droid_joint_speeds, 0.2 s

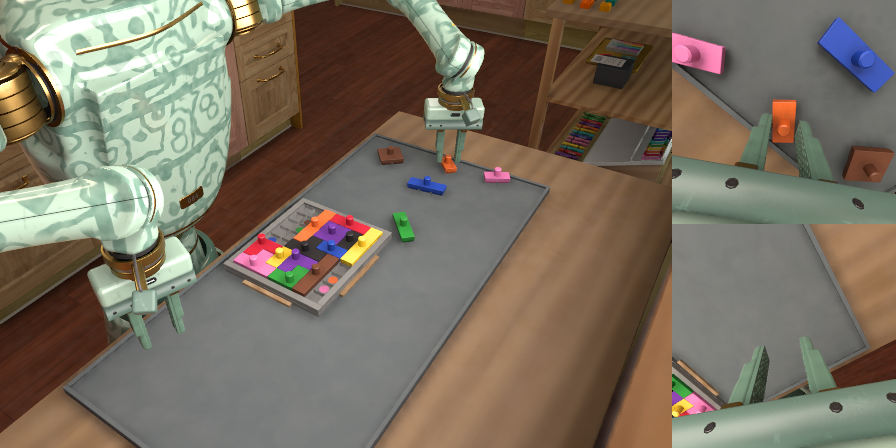R joints 107 67 -96 121 -122 106 41, 434 -301 917, 0 0 -100, -35 -94 0, 34. L joints 116 63 -123 95 119 -82 -4, 504 398 840, -1 -1 -100, -83 -55 1, 26. Torso joints 248. Base. Camera 929 -578 1491, -47 63 -62, 82 57 -3

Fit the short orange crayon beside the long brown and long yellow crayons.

[0.00, -0.01, 0.00, -0.01, 0.00, 0.00, 0.00, 0.69, -0.08, -0.03, 0.01, -0.06, -0.03, 0.07, -0.05, 0.79, 0.000, 0.000, 0.000, 0.00]
